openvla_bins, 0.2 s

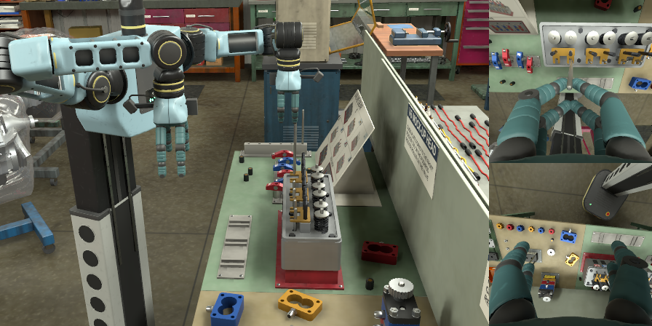R -143 -11 1124, 2 92 40, -3 -40 92, 112, tips 19 -66 131, 19 66 131, -19 66 131, -19 -66 131. L 117 -124 1489, 2 92 40, -7 40 -91, 2, tips 19 8 131, 19 -10 131, -19 -6 130, -19 6 130. Base. Camera 831, -2 -92 -40

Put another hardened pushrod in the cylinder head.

128 128 128 128 128 128 255 128 128 128 128 128 128 128 128 128 128 128 128 128 135 132 128 128 128 0 128 128 128 128 128 128 128 128 128 128 128 128 128 128 128
